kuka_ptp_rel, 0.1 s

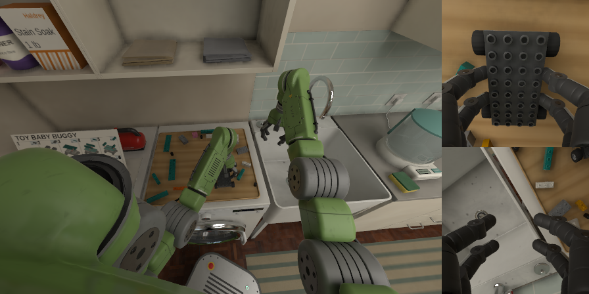R joints -23 50 39 20 126 140 59, 634 35 226, 0 0 -100, 0 100 0, 44, tips 18 -30 146, 18 30 146, -18 30 146, -18 -30 146. L joints -1 -27 80 54 130 135 71, 466 195 61, 0 0 -100, -50 86 0, 57, tips 18 36 146, 18 -37 146, -18 -37 146, -18 36 146. Torso joints 750. Base. Camera 104 34 742, 57 28 -77, 43 -90 0

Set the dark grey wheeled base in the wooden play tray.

R: PTP_REL {A1 0.00, A2 0.04, A3 -0.05, A4 0.00, A5 0.02, A6 -0.02, A7 0.01}
R: GRIP(44.4)
L: PTP_REL {A1 2.66, A2 1.57, A3 1.03, A4 -3.11, A5 0.72, A6 -0.96, A7 -10.44}
L: GRIP(41.7)
